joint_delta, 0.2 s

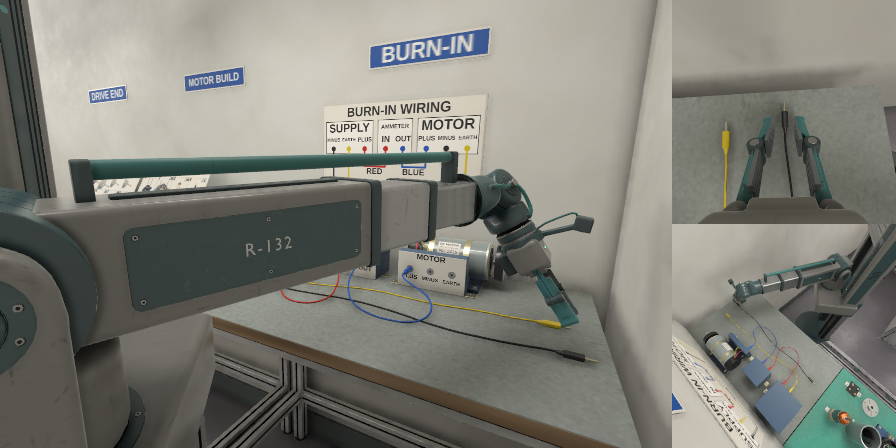R joints -29 91 90 90 -33 -79 73, 710 220 80, 43 -38 -82, -66 -75 0, 25. Torso joints 545. Base. Camera 238 -257 337, 17 97 -19, 99 -17 0

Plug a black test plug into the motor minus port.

R503486501501499513504500 B500500500
